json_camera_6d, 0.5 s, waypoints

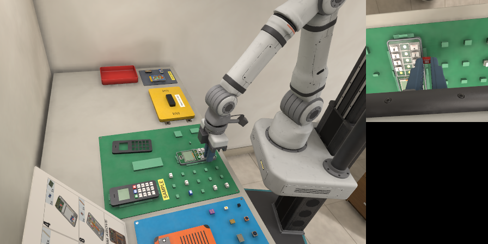R 85 113 852, -9 77 63, 30 62 -72, 11. Camera 645, 9 -78 -62
{"arm": {"position": [0.085, 0.113, 0.852], "rotation": [0.950, -0.118, 0.290, 0.299, 0.621, -0.724], "gripper": 0.011}}

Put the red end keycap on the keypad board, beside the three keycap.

{"arm": {"position": [0.043, 0.086, 0.882], "rotation": [0.949, -0.112, 0.295, 0.299, 0.622, -0.723], "gripper": 0.010}}
